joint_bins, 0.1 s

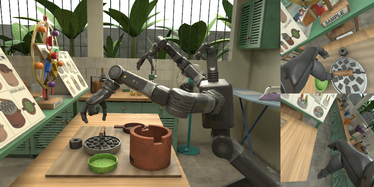R joints 136 41 -83 87 -90 97 -133, 518 -200 353, 0 0 -100, 100 0 0, 96, tips 15 -12 123, 21 106 124, 4 106 125, -13 107 122, -28 104 102. L joints 119 69 -92 85 66 -85 53, 553 508 163, -1 -1 -100, -78 -63 1, 63, tips 15 -8 125, 24 -85 126, 7 -86 126, -10 -40 66, -22 -39 59. Torso joints 193. Base. Camera 104 1332 442, 28 -95 -17, -96 -29 3

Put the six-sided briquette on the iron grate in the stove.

128 128 128 129 128 128 128 255 128 128 128 128 128 128 128 128 128 128 128 128 128 128 128 123 112 126 106 125 131 136 167 128 128 128 128 128 128 128 128 128 128 128 128 128 128 128 128 128 128 128
